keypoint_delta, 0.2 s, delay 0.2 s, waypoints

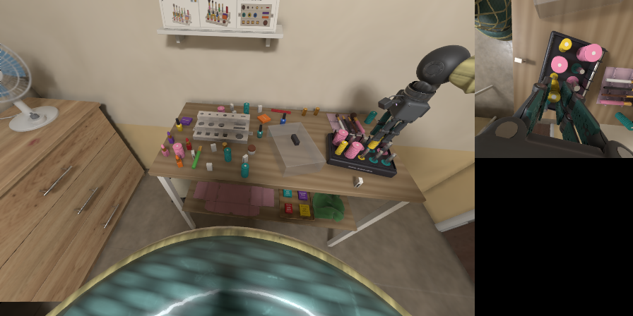R 508 413 450, 0 100 0, 29 0 96, 19. Camera 582, 0 77 64, 100 0 0

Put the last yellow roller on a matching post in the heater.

R499521500501501509496501491
